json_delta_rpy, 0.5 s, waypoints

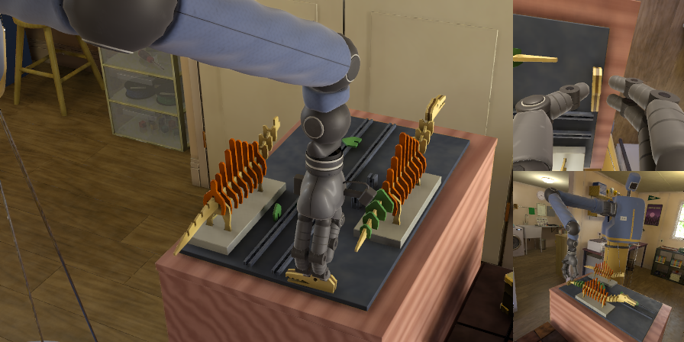R 640 -539 72, -5 -4 -100, -66 -75 7, 27, tips 0 -25 177, 15 24 178, -15 24 178. Base. Camera 285 -1552 927, 20 82 -53, 96 -27 -5

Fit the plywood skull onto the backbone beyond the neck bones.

{"arm": {"position": {"x": -0.2, "y": 1.8, "z": -32.3}, "rotation": {"roll": 0.0, "pitch": -0.2, "yaw": 0.1}, "thumb": {"thumb_x": 0.0, "thumb_y": 0.0, "thumb_z": 0.1}, "index": {"index_x": 0.0, "index_y": -0.5, "index_z": 0.5}, "middle": {"middle_x": 0.0, "middle_y": 0.0, "middle_z": 0.1}}}
